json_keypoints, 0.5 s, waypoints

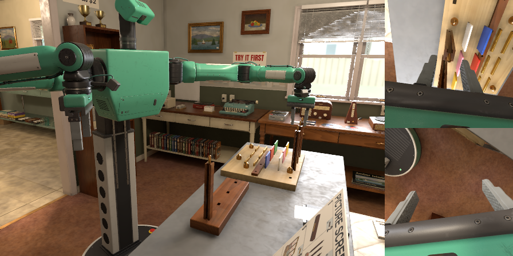R 436 -411 321, 0 0 -100, 82 -58 0, 110. L 667 466 256, 0 -1 -100, -96 -28 0, 40. Base. Camera 1106 -704 527, -66 71 -25, 73 68 1
{"right": {"points": [436.3, -410.5, 440.6, 383.3, -373.0, 320.6, 489.4, -448.1, 320.7]}, "left": {"points": [666.4, 466.7, 376.1, 637.7, 457.6, 256.1, 695.8, 474.4, 256.2]}, "base": [0.0, 0.0, 0.000]}

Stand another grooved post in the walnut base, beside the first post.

{"right": {"points": [436.4, -410.6, 440.4, 383.4, -373.0, 320.4, 489.5, -448.1, 320.4]}, "left": {"points": [666.2, 464.3, 294.2, 637.2, 455.7, 174.2, 695.4, 472.2, 174.2]}}
